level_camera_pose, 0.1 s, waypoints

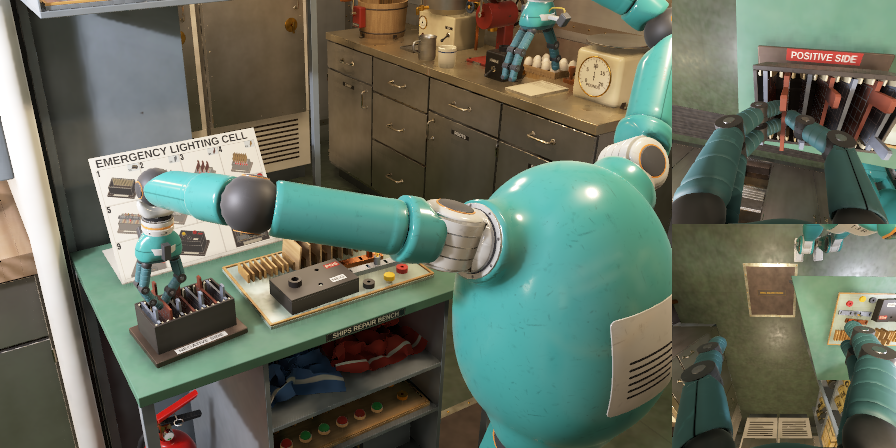R 433 387 1539, 0 100 0, -84 0 -55, 126, tips 0 -75 146, 12 74 147, -12 74 147. L -355 740 1162, -7 100 -6, 80 9 59, 0, tips 0 9 145, 12 -7 147, -12 -8 147. Base. Camera 843, -1 45 89, 100 1 0
R608597635500600500416500445126t500500500i500500500m500500500 L411685541493600494580509559000t500500500i500500500m500500500 B500500500

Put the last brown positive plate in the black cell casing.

R609596635500600500416500445126 L411689541493600494580509559000t500481489i500517491m500517492 B499500500
